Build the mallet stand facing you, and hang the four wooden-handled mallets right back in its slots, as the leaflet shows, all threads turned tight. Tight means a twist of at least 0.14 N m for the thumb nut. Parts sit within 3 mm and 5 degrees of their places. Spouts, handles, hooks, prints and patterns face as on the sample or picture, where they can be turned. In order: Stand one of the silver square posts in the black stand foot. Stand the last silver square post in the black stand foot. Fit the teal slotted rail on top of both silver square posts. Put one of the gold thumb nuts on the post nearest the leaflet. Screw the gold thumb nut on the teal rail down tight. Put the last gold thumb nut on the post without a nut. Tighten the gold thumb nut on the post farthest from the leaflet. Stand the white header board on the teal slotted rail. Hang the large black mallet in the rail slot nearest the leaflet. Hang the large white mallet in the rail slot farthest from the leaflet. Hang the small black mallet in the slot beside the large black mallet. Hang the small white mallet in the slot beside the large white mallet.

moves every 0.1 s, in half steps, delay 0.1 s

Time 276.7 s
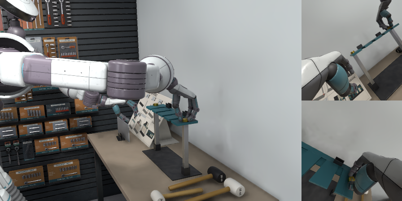C513 R537603606499600501597500525016t520540653i530576654m505576654e481539486 L468625698556583506418556490034t521469653i529415654m506415654e328549749

R501500502497530500500
R500500503497522500500
R501500502500516500500t507528490
R501500502500512500500
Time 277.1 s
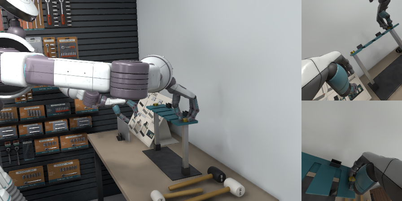C513 R537603606500600500600500506016t519540653i530576654m505576655e483540491 L468625698556583506418556490034t521469653i529415654m506415654e328549749

R501500502500512500500
R501500502497512500500e506494515
R501500502500514500500
R500500503500514500500
